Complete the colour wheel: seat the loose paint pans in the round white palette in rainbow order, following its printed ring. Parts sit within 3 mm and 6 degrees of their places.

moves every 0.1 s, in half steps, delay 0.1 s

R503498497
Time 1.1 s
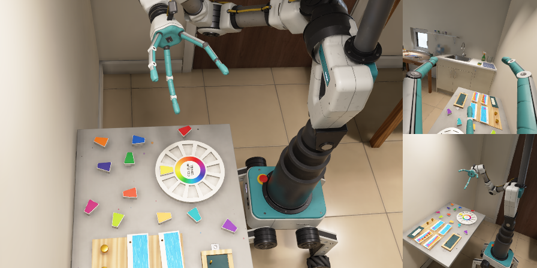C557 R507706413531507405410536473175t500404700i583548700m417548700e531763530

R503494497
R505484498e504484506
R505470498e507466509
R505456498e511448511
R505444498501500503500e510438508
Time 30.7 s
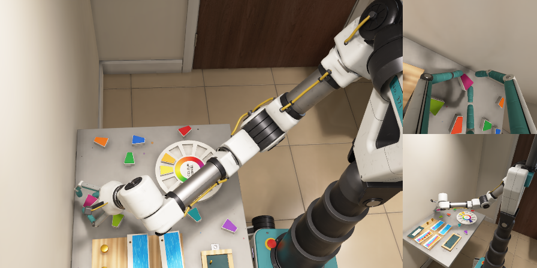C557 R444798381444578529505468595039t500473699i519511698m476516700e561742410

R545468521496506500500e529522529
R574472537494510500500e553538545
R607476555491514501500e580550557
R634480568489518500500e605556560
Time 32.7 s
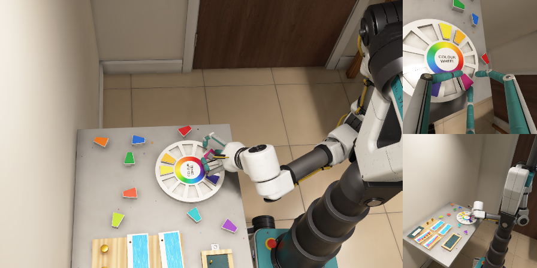C557 R530800425463577552548468582039t500473699i519511698m476516700e637756426

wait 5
R500500500
R500504500500498500500
R500506500
R501510498
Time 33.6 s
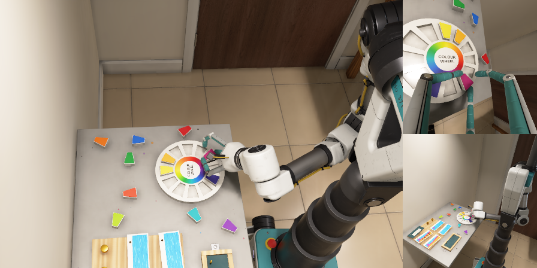C557 R530800425462577552548468582039t500473699i519511698m476516700e637756426

R501512498
R501512498
R501510498
hold
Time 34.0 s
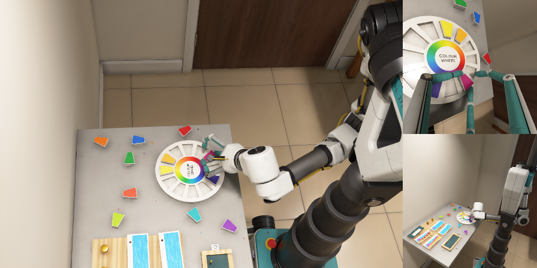C557 R530802425462577552547468582039t500473699i519511698m476516699e637756427

R500504500
hold
hold
Rt500503500m503495499
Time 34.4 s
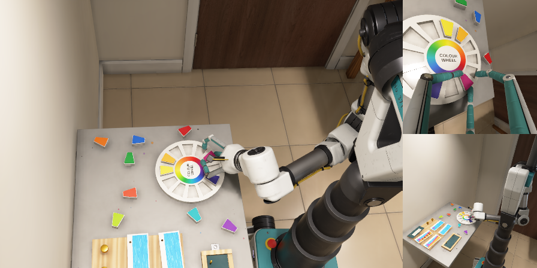C557 R530803425462577552547468582039t500473699i519511698m476516700e637756427

Rt500501500m501498500
Rt500499500m499500500
Ri501501500m499501500
Rt500498500i502501500m498501500
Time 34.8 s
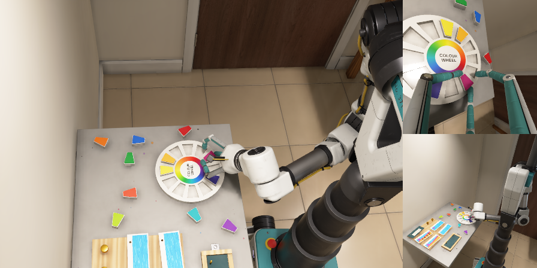C557 R530803425462577552547468582040t500473699i519511698m475517700e637756427

Rt500497500i503502500m498501500
R501498498t500493500i506503500m495502500
Rt500491500i508505501m493502500
Rt500491501m493501500
